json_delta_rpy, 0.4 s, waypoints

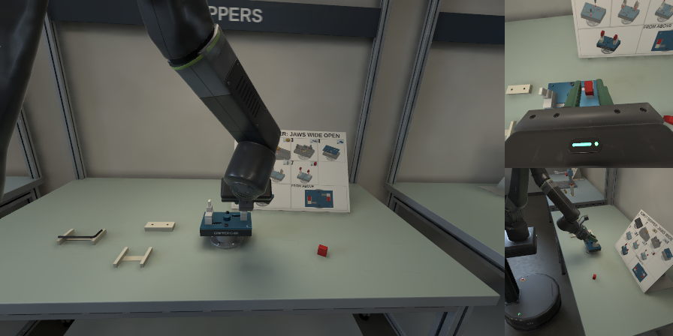R 548 -259 123, 77 6 -64, 8 -100 0, 29. Base. Camera -1 -278 396, 95 0 -32, 1 -100 4

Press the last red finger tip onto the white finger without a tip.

{"arm": {"position": {"x": 0.3, "y": -0.3, "z": 2.9}, "grip": 0.29}, "base": {"forward": -0.2, "left": 0.2, "turn_left": 0.0}}
